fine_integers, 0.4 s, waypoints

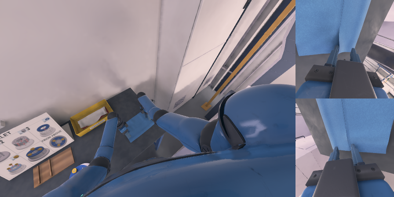R 484 -194 27, -46 -8 -89, 84 27 -46, 40. L 404 19 27, -40 -22 -89, -85 -28 45, 40. Base. Camera 94 -28 906, 54 -22 -81, -38 -92 0
48353,-19379,2657,-16468,-22229,4925,3976,40396,1919,2689,21974,-15607,-2824,4014,0,0,0

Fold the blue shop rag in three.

48840,-19160,3224,-16665,-22822,4535,4084,40898,2071,3229,22441,-15909,-2600,4091,54,17,8
